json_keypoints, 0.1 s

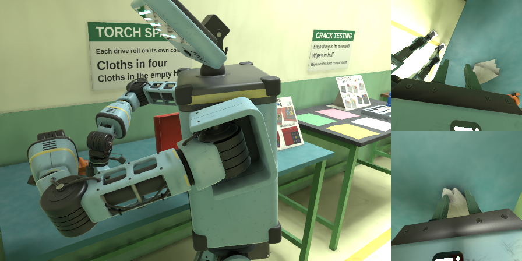R 407 -181 43, 8 6 -100, -55 84 0, 38. L 440 15 125, -9 -9 -99, 73 -69 0, 37. Base. Camera 97 871 665, -5 -94 -32, -100 4 4
{"right": {"points": [396.6, -187.3, 162.7, 422.3, -204.9, 43.3, 390.8, -156.5, 43.3]}, "left": {"points": [450.4, 25.7, 243.8, 460.6, -5.1, 124.8, 419.0, 34.3, 124.8]}, "base": [0.0, 0.0, 0.000]}

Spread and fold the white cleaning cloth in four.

{"right": {"points": [395.1, -192.1, 179.8, 420.5, -209.9, 60.3, 389.3, -161.3, 60.4]}, "left": {"points": [465.2, 4.2, 227.7, 478.1, -27.0, 109.0, 432.5, 7.7, 108.8]}, "base": [0.0, 0.3, 0.000]}
